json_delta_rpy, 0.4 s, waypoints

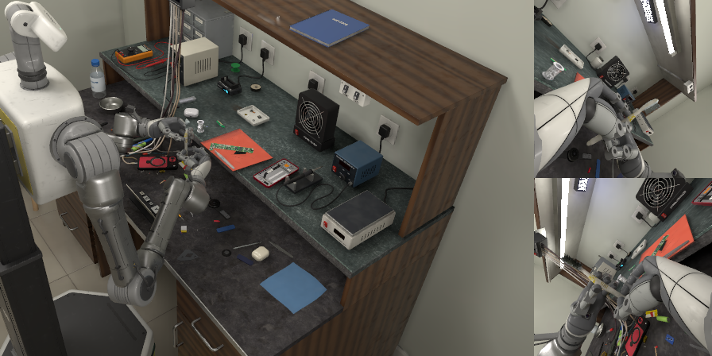R 498 0 214, 0 100 2, 100 0 -1, 0, tips 18 40 122, 19 61 124, 7 47 71, -11 45 62. L 499 2 267, 0 -100 2, -100 0 -4, 9, tips 16 -37 135, 25 -62 136, 7 -61 136, -12 -60 131. Base. Camera -344 -1241 1341, 55 55 -63, 75 -65 9

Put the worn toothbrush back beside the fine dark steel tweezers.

{"right": {"position": {"x": -0.2, "y": 0.6, "z": -0.5}, "thumb": {"thumb_x": 0.7, "thumb_y": 10.6, "thumb_z": -3.5}, "index": {"index_x": 1.4, "index_y": -9.8, "index_z": -4.8}, "middle": {"middle_x": 0.0, "middle_y": 1.0, "middle_z": -3.0}, "ring": {"ring_x": -1.0, "ring_y": 2.2, "ring_z": -2.1}}, "left": {"position": {"x": -0.5, "y": -0.5, "z": -0.1}, "grip": 0.14, "thumb": {"thumb_x": -0.1, "thumb_y": 3.7, "thumb_z": -0.3}, "index": {"index_x": -0.1, "index_y": -3.8, "index_z": -0.5}, "middle": {"middle_x": 0.0, "middle_y": -3.7, "middle_z": -0.4}, "ring": {"ring_x": 0.0, "ring_y": -4.6, "ring_z": -0.1}}, "base": {"forward": 0.0, "left": 0.1, "turn_left": 0.0}}
